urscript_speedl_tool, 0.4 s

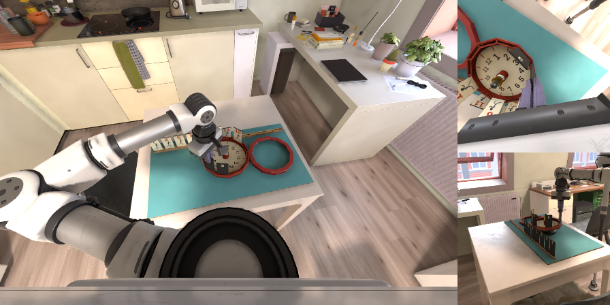R -71 506 339, 0 100 0, -58 0 -81, 2. Base. Head 0 54. Camera 1421, 0 81 59, 100 0 0

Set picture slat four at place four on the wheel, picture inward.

speedl(in_tool([0.003, -0.009, 0.013, 0.00, 0.00, 0.00]), a=5)
rq_move(255)
set_base([0.000, 0.000, 0.000])
set_head([0.00, 0.00])
